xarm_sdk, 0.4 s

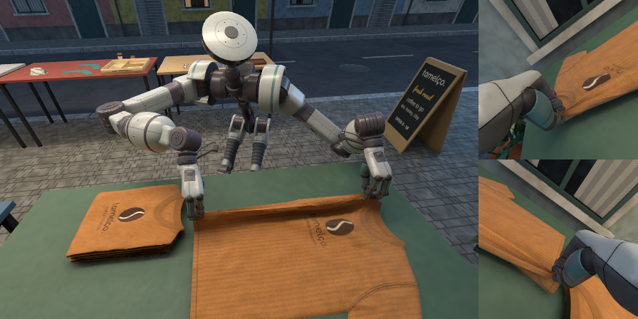R 787 76 82, 13 6 -99, 90 41 15, 0, tips 20 44 154, 30 62 155, 5 63 154. L 535 635 85, 14 7 -99, -90 -41 -15, 1, tips 21 -41 153, 31 -61 155, 6 -63 154. Base. Camera 1234 371 690, -76 -25 -60, -30 95 -2
right.set_servo_cartesian([787.2, 76.3, 82.0, 171.6, 0.1, 114.7])
right.set_gripper_position(0)
right.move_thumb(19.6, 44.4, 153.6)
right.move_index(29.7, 61.8, 154.6)
right.move_middle(5.0, 62.8, 153.7)
left.set_servo_cartesian([534.7, 635.0, 85.3, -171.1, 0.1, -65.6])
left.set_gripper_position(4)
left.move_thumb(20.9, -41.1, 153.4)
left.move_index(31.0, -61.3, 154.6)
left.move_middle(6.2, -62.8, 154.2)
base.move(0.0, 0.0, 0.0)

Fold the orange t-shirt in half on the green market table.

right.set_servo_cartesian([749.0, 60.5, 53.3, 167.9, 0.2, 114.6])
right.move_thumb(25.7, 80.0, 138.7)
right.move_index(28.1, 39.0, 144.0)
right.move_middle(6.4, 53.1, 148.6)
left.set_servo_cartesian([496.9, 619.0, 55.8, -167.8, 0.4, -65.6])
left.set_gripper_position(0)
left.move_thumb(25.0, -76.4, 139.4)
left.move_index(27.7, -38.4, 143.6)
left.move_middle(6.9, -52.5, 148.7)
